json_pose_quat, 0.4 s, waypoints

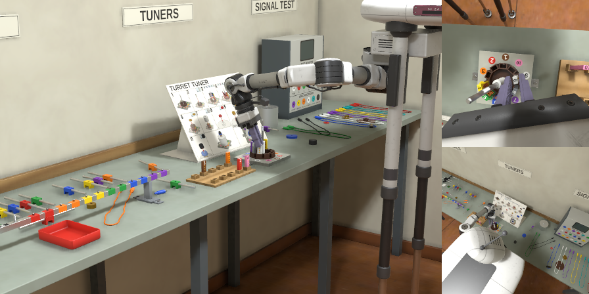R 538 341 70, -36 -12 -93, -31 95 0, 17. Base. Camera -793 2336 659, 58 -78 -24, -80 -60 -1
{"arm": {"position": [0.538, 0.341, 0.070], "rotation": [0.189, 0.152, -0.970, 0.032], "gripper": 0.017}, "base": [0.000, 0.000, 0.000]}

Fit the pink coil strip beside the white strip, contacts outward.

{"arm": {"position": [0.530, 0.367, 0.121], "rotation": [0.182, 0.267, -0.945, 0.053], "gripper": 0.020}}
